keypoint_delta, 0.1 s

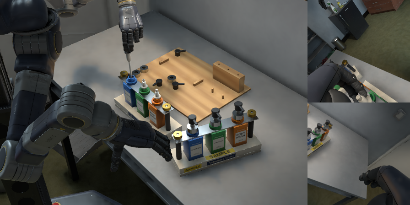R -90 776 763, 0 100 0, 92 0 38, 96, tips 15 -12 123, 21 106 124, 4 106 125, -13 107 122, -28 104 102. L -152 888 1407, -1 100 -9, -16 9 98, 4, tips 14 -36 124, 24 -57 125, 6 -53 124, -10 -42 58, -21 -41 53. Base. Camera 1160, -5 63 78, 100 7 0

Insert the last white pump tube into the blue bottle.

R500500500 L500530500500500495499501504t502496499i499505499m500500500r500500500l500500500 B500500500
